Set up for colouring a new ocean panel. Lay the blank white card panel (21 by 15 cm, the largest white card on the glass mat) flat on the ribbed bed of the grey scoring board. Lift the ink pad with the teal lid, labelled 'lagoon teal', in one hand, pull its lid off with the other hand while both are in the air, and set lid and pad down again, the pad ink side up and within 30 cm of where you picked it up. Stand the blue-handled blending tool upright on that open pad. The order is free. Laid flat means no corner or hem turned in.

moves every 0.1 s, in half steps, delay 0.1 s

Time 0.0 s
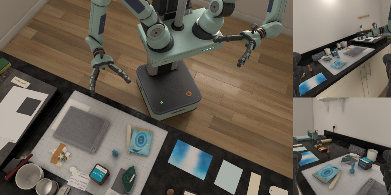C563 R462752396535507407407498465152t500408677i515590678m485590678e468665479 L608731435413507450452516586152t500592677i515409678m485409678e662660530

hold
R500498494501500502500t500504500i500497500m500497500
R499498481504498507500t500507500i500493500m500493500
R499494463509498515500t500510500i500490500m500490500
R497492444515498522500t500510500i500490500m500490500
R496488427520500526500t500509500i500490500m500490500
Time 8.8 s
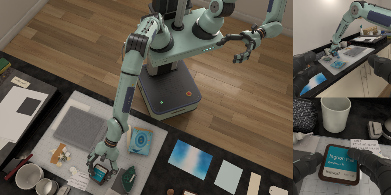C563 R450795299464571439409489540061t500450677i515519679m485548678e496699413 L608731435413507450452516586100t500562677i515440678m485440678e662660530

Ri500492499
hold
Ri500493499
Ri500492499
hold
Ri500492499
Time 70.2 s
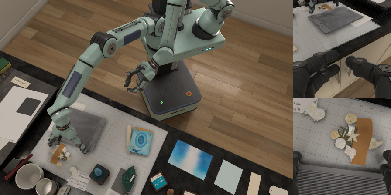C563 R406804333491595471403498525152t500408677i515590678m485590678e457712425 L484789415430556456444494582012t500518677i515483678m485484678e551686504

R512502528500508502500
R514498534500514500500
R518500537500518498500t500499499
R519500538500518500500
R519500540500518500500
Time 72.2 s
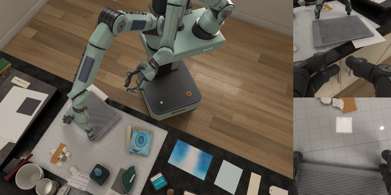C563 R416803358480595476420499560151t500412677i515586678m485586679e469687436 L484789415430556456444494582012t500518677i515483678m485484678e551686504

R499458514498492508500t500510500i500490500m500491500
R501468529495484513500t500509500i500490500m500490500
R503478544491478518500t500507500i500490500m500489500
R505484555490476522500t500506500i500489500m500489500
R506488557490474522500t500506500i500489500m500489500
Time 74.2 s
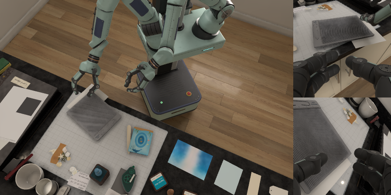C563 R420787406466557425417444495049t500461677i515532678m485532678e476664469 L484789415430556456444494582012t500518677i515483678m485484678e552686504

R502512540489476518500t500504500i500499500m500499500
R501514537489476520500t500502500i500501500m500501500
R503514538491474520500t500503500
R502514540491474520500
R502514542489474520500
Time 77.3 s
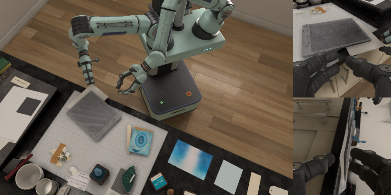C563 R424810432530517406505401484027t500475677i515525678m485525678e427721460 L469793413427554458447494585012t500518677i515483678m485484678e546694502

R508504477t500502500i500498500m500498500 L426520492497506505500
R504502484t500501500i500499500m500499500 L434520492497506503500
R501500494t500504499i500497500m500497500 L446522493497506503500
Rt500501500i500498500m500498500 L467524492
Rt500503499 L483526494
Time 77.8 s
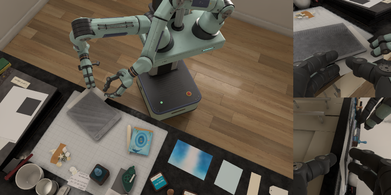C563 R425811427530517406505401484021t500478676i515522678m485522678e428721457 L451799411423551462453494588012t500518677i515483678m485484678e540707496

Rt500498500 L493520494
L497514495
Rt500498501 L499506498
hold
hold
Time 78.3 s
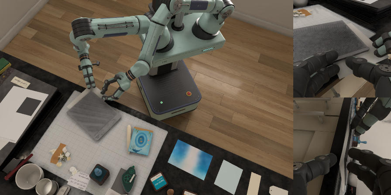C563 R425811427530517406505401484020t500478676i515521678m485521678e428721457 L448803410422550462453494588012t500518677i515483678m485484678e538712495

Rt500503500i500497500m500497500
Rt500506500i500495500m500495500
hold
Rt500505500i500495500m500495500
Rt500505500i500495500m500495500
Rt500505500i500495500m500495500
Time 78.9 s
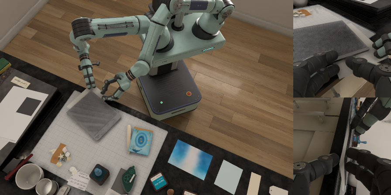C563 R425811427530517406505401484009t500484677i515516678m485516678e428721457 L448803410422550462453494588012t500518677i515483678m485484678e538712495

Rt500505500i500495500m500495500
Rt500505500i500495500m500495500
Rt500505500i500495500m500495500
Rt500506500i500494500m500494500
Rt500502499i500494499m500493499 L500500498
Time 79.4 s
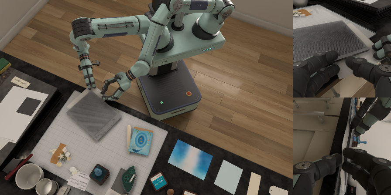C563 R425811427530517406505401484000t500490677i515510679m485510679e428721457 L448803410422550462453494588012t500518677i515483678m485484678e538712495

Rt500504499i500497499m500497499 L499500498
Rt500510496i500493497m500493497 L496500493
Rt500516493i500489495m500489495 L491500487
Rt500518492i500486494m500486494 L486500482
Rt500517492 L481500479500500502500
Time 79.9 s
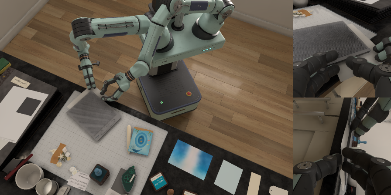C563 R425811427530517406505401484000t500491678i515508679m485509679e428721457 L447803408422550462453494588012t500518677i515483678m485484678e538713493

Ri500487494 L477500476499500504500
L474500471499498506500
R501500502 L473500469497498505500m500494502
R502500507 L472502470497498505500m500492504
R507498514 L473502469497498505500m500489505e509532463
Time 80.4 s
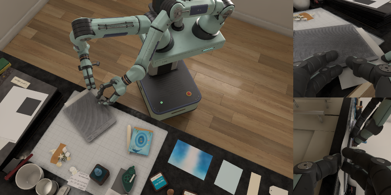C563 R425811427529517406505401484000t500492678i515509679m485507679e429721456 L442803402421548461453494588009t500518677i515483678m485491675e538719488

R512498526m500488495 L473502467497500505500m500487506e515532456
R514498534 L472502464497500505500m500484507
R515498539 L471504468497498505500m500484506
R519496542 L470502472499498506500m500485506
R521496548 L464500472498500508500m500481509
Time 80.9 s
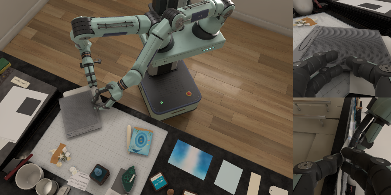C563 R427810431529517406506401484000t500492678i515507679m485508679e428721458 L436803394420544459452494587008t500518677i515483678m485491674e541727480

R519496556 L468500478m500477510
R513496555 L480508491497500503500m500482506
R517496541
R518496535 L503510495m500493502
R515496531 L503510497500500500500m500495501
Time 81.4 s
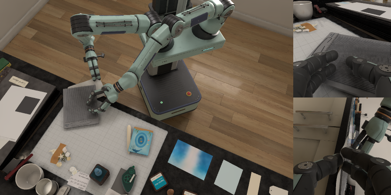C563 R432810443529517406505401484000t500492678i515506678m485508679e425722464 L430802390419541458452494587016t500518677i515483678m485476681e541734477

R509498521 L503510497m500497501
R505498514 Lm500498500
Lm500499500
R498498508 Lm500499500
Lm500499500
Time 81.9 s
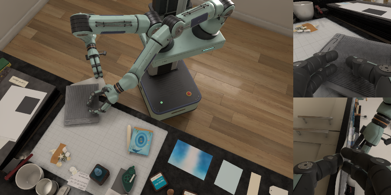C563 R435809446530517406505401484000t500492678i515506678m485508679e425722465 L431802389419540458452494587015t500518677i515483678m485479680e541734476

Lm500499500
Lm500500501
L501510502m500501500
R501500504 L501512502
R501506504498500500500e494502515 Lm500501500
R499510504496500499500e489508526 L501514504m500502500
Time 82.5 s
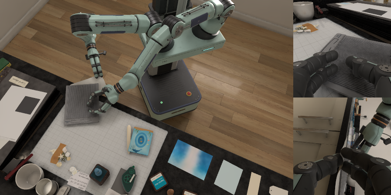C563 R435809446530517406505401484000t500492678i515506678m485508679e425722465 L431803389419540458452494587014t500518677i515483678m485481679e541735476

R499516504493500496500e485520529 L501514504
R499522504491500496500e482530531 Lm500502500
R499524506490502498500 Lm500503499
R499520506490502498500 Lm500503499
R500514508
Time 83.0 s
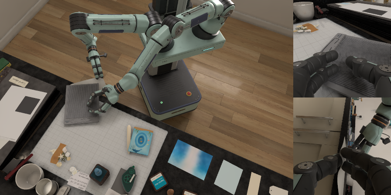C563 R435814447530509405503400492000t500492678i515506678m485509680e421728472 L431803389419540458452494587013t500518677i515483678m485482678e541735476

R499508512
R499504512e496500517 Lm500501500
R500502510e497496522
L500512502m500498501
Lm500497502
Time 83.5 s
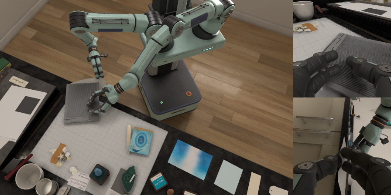C563 R435815449530507405503400494000t500492678i515506678m485510680e419730477 L431803389419540458452494587010t500518677i515483678m485487676e541735476

Lm500496502
Lm500495503
Lm500494503
R498506500497500497500 Lm500493503
R499510498493500496500 Lm500492503
R497516495489500495500 Lm500492503
R499520489485500494500 Lm500491504
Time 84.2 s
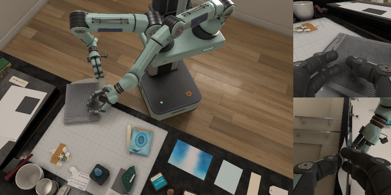C563 R435816449530504405501400496000t500492678i515506678m485510680e418732479 L431803389419540458452494587011t500518677i515483678m485487677e541735476

R499522487483500496500 L500512500
R499520489483500496500 Lm500491504
R497520487483500494500 Lm500491503
R497520487483500494500 Lm500490503
R497516489487502495500
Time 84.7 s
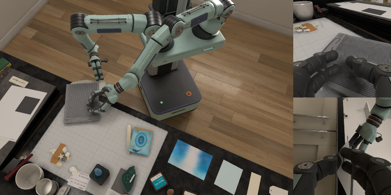C563 R434820446530487406497401512000t500492678i515505677m485510680e415744487 L431803390419540458452494587011t500518677i515483678m485485678e541735476

R498512491491502496500
Lm500490503
R500504498500500500500
hold
hold
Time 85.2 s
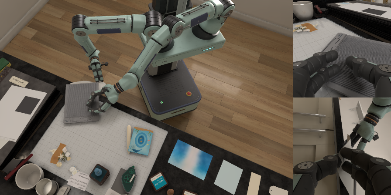C563 R434823445529479407494402520000t500492678i515505677m485510680e415751490 L430803390419540458452494588012t500518677i515483678m485485678e541735476

R499506496497500497500 L502516499m500489503
R498512491491500496500 L502518499m500489504
R497516487485500494500 L502520499
R496520484481500493500 L502522499
R496524484477500492500 Lm500489504
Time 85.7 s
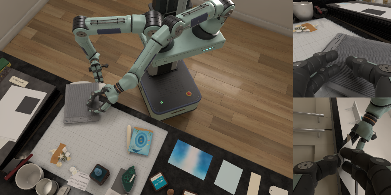C563 R434824443529472409492404527000t500492678i515505677m485510680e415756493 L430803390418540458452494588012t500518677i515483678m485484678e541735477

R496524484478500490500
R497520487482502491500
R498516491489502495500e508542527 Lm500488504
R499514496
R498514500500500498500
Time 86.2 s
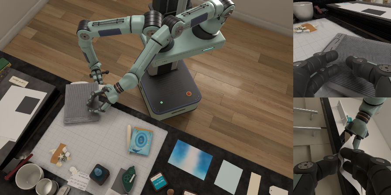C563 R433828440527453416486412545000t500493677i515505677m485512681e417772502 L430803390418540458452494588012t500518677i515483678m485484678e541735477

R500512500 L503524497
hold
R501510502m500481492
hold
R500510502 Lm500487504
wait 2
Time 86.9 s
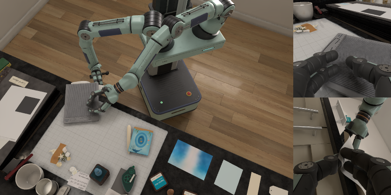C563 R433829440527452416486412546000t500493677i515505677m485514681e417774502 L430803390418539458452494588012t500518677i515483678m485484678e541735477

R501510502
R501512504 L503526497
R501514504 L505528497
R501516504 L505530497
R501518504 Lm500486505
R500518506
hold
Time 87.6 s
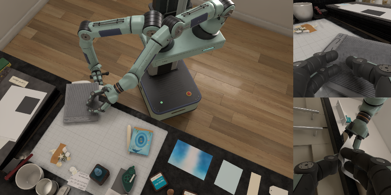C563 R433830440527452416487412546000t500493678i515506677m485515681e417775502 L430803390418539458452494588012t500518677i515483678m485485678e541736477

Lm500485505
Lm500487504
hold
hold
L504526499
L504522499
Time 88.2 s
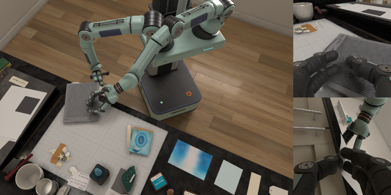C563 R433832440527453416486412545000t500493677i515505677m485511680e417776503 L430803390418539458452494588012t500518677i515483678m485484678e541736477

R500498506504500501500 L504518499m500487504
R501494515508500502500 L505514497
R503490521514500503500 L505512497
R504486526517500504500
R503484528517500504500 Lm500488503
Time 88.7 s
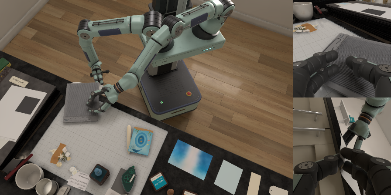C563 R433830443527458413487409540000t500493677i515505677m485511680e416771503 L430803390418540458452494588013t500518677i515483678m485483679e541735476

R505484528515498506500 Lm500489503
R505486528515498506500
R503486530516500504500 Lm500491502
R503488530516500504500
R503488530513498505500
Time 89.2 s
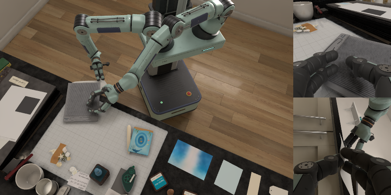C563 R434826451529473408492404526000t500494677i515506677m485510680e415758500 L430803389418540458452494588013t500518677i515483678m485481679e541735476

R503488528513498505500 Lm500492503
R504490526514500503500
R503494519510500502500 Lm500493503
R501496511 Lm500494502
Lm500495502
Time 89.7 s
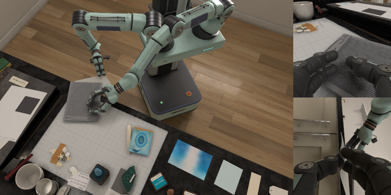C563 R436824458530486406496401514000t500494677i515506677m485510680e415748498 L431803389419540458452494587014t500518677i515483678m485481679e541735476

hold
Lm500496502
hold
Lm500496502
Lm500497502
L502510500
L500504500m500497501
L501496502m500498501
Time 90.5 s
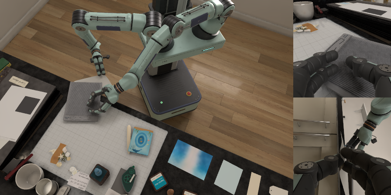C563 R436824458530486406496401514000t500494677i515506677m485510680e415749498 L431802389419540458452494587013t500518677i515483678m485482679e541735476

L505490505
R500500502 L510486511m500501500
L516492520m500503499
L520496526m500503498
L524500529
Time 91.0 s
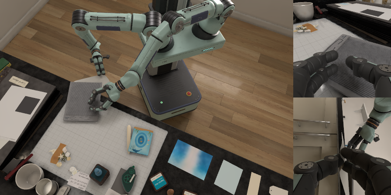C563 R435824458530486406496401514000t500494677i515506677m485510680e415749498 L433801392419541458452494587013t500518677i515483678m485482679e541729479

L521502522m500501499
L515508516
L508512508
L503516505
R500500500502500500500 L501516502
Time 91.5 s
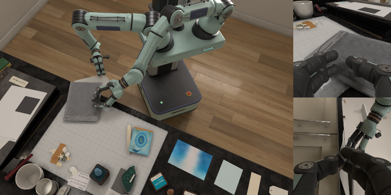C563 R435824458530486406496401514000t500494677i515506677m485509680e415749498 L437802397419541458452494587012t500518677i515483678m485483678e539724484

R501500502 L500512500
R501498511
R501496521502500500500 Lm500500501
R500496527
R501496529504500501500
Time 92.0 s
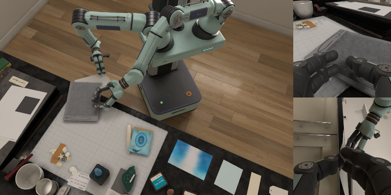C563 R436823461530487405496401512000t500494677i515506677m485509680e415748499 L437803397419540458452494587012t500518677i515483678m485484678e539725484

R500496533 Lm500499501
R500494533504500501500
R500494533504500501500e500492506
R502492533504500501500e501492511
R501490537504500501500e502488517
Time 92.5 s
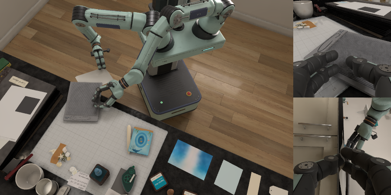C563 R436822470530491405497400509000t500494677i515506677m485509680e415746503 L437803397419540458452494588012t500518677i515483678m485484678e539725484

R502484544506500501500
R503480548508500502500
R503480548508498502500 Lm500499501
R501478548506498501500
R502474544506500501500
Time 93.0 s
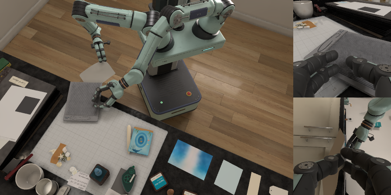C563 R436817482530497405499400503000t500494677i515506678m485509680e416741508 L437803397419540458452494588012t500518677i515483678m485484678e539725484

R502460532506500501500 Lm500498501
R500444516505500503500
R499432504505500503500
R500428500506500501500
R500426500504498501500
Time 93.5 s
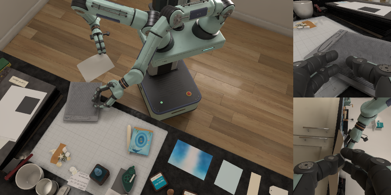C563 R437804488530503405501400497000t500494677i515506678m485509680e419727510 L437803397419540458452494587012t500518677i515483678m485484678e539725484

R500426500504498501500
R500428500504500501500e530428489
R500430498504500501500e532432489
R500442498e528444495
R500464500502500500500
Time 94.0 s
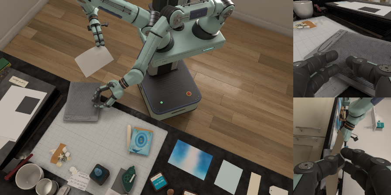C563 R437784488530508405503400492000t500494677i515506678m485509680e426706506 L437803397419540458452494587012t500518677i515483678m485484678e539725484

R500484500 Lm500498501
hold
hold
R498502500
hold
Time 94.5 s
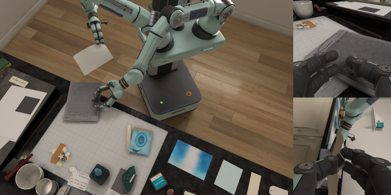C563 R437781488530509405503400491000t500494677i515506678m485509680e429701506 L437803397419540458452494588012t500518677i515483678m485484678e539725484

hold
hold
hold
hold
Lm500497501
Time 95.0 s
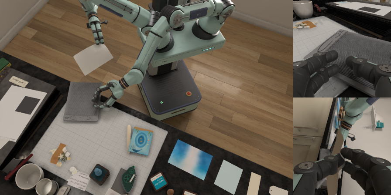C563 R437781488530509405503400491000t500494677i515506678m485509680e429701506 L437803397419540458452494587012t500518677i515483678m485484678e539725484

hold
hold
L502506500
L502496500
L502482499m500498501
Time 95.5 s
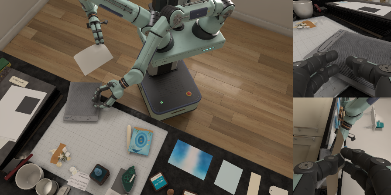C563 R437781488530509405503400491000t500494677i515506678m485509680e429701506 L437803397419541458452494588013t500518677i515483678m485483678e539725484

L509464498
R499496496 L523450499502496500500m500501499
R496494491500502500500 L541446502502494499500m500502499
R485486469500506500500 L557440502502492499500
R474476446500508500500 L572438499503490497500
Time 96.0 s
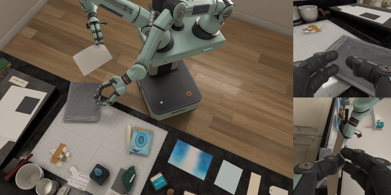C563 R436780486529509405502400491000t500494677i515506678m485509680e429701506 L444792397420541456449493586013t500518677i515483678m485483678e541715486

R465464425500512500500 L579440497503490497500
R459460416502516500500 L583448496503490497500
R458458413502516500500 L593458492503486497500
R458458411500516500500 L600466488503484495500
R456460411500518500500 L602472486505484495500
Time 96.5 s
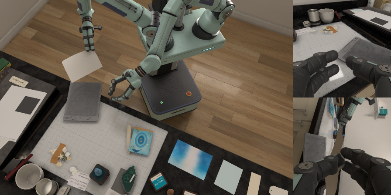C563 R425771465518510402501400490000t500494677i515506678m485509679e437689496 L466778396427544449440493580013t500518677i515483678m485483678e550695493

R457462409502520500500 L605474485505482495500
R462472404502524500500 L609476484505482495500
R465484401500530500500 L607476485505482495500
R465494399500536500500 L607478485505482495500
R466498397502538500500 L607478485503482495500
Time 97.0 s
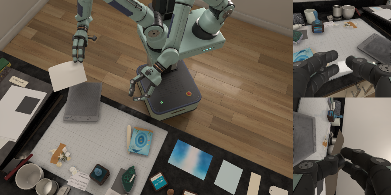C563 R414764439497510401499401490000t500494677i515506678m485509679e448678486 L495771392437549440428492569013t500518677i515483678m485483678e561681497

R468500397502538500500 L607476483503482495500
R468500397502538500500 L607476485506482493500
R471500400502538500500 L607478485506482493500
R476502405502540500500 L605478483505482495500e556466506
R489502421502538499500 L600478486503482495500e556470506
